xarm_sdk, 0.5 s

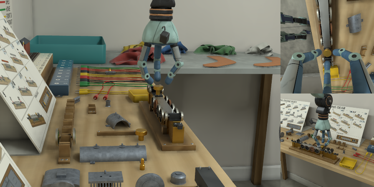R 404 24 102, 0 0 -100, 94 -34 0, 35, tips 0 -26 146, 22 13 146, -22 13 146. Base. Camera 340 1053 304, 10 -97 -23, -99 -11 3
arm.set_servo_cartesian([403.7, 24.3, 101.5, -179.9, -0.1, 70.2])
arm.set_gripper_position(209)
arm.move_thumb(0.0, -25.6, 146.3)
arm.move_index(22.2, 12.9, 146.1)
arm.move_middle(-21.6, 12.6, 146.2)
base.move(0.0, 0.0, 0.0)

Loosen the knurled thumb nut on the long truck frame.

arm.set_servo_cartesian([403.7, 24.2, 81.5, -180.2, 0.2, 66.4])
arm.set_gripper_position(164)
arm.move_thumb(0.0, -24.2, 146.9)
arm.move_index(20.6, 12.2, 146.7)
arm.move_middle(-19.6, 11.6, 146.9)
